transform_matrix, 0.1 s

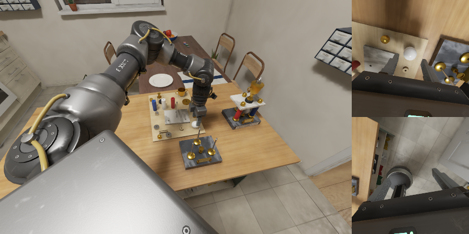R 527 -352 265, 0 0 -100, 0 -100 0, 110. L 552 285 81, 0 0 -100, -62 -79 0, 59. Base. Head 41 48. Camera 110 52 637, 51 44 -74, 65 -76 0
right matrix: 1.000 0.000 0.000 0.527 0.000 -1.000 0.000 -0.352 0.000 0.000 -1.000 0.265; gripper: 0.110
left matrix: 0.788 -0.616 -0.002 0.552 -0.616 -0.788 -0.004 0.285 0.000 0.004 -1.000 0.081; gripper: 0.059
base: 0.000 0.000 0.000
head: 0.711 0.834

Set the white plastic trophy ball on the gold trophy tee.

right matrix: 1.000 0.000 -0.001 0.527 0.000 -1.000 0.000 -0.352 -0.001 0.000 -1.000 0.265
left matrix: 0.788 -0.616 -0.002 0.552 -0.616 -0.788 -0.003 0.285 0.000 0.004 -1.000 0.078
